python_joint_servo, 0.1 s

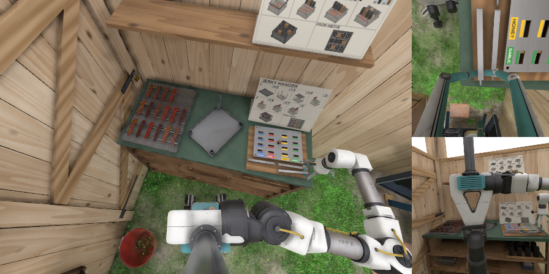R joints 107 112 -118 100 -99 78 -149, 265 -601 52, 1 0 -100, 76 -65 1, 96, tips 0 -12 200, 11 7 201, -119 69 177. Torso joints 443. Base. Camera 37 -14 1085, 42 0 -91, -1 -100 -1
arm.servo_j([1.859, 1.948, -2.065, 1.743, -1.724, 1.354, -2.601])
arm.gripper.move(0.096)
arm.move_thumb(0.000, -0.012, 0.200)
arm.move_index(0.011, 0.007, 0.201)
arm.move_middle(-0.119, 0.069, 0.177)
torso.move(0.443)
base.move(0.000, 0.000, 0.000)

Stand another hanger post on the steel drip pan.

arm.servo_j([1.867, 1.966, -1.937, 1.823, -1.711, 1.500, -2.558])
arm.gripper.move(0.081)
arm.move_thumb(0.000, -0.006, 0.198)
arm.move_index(0.006, -0.001, 0.199)
torso.move(0.441)
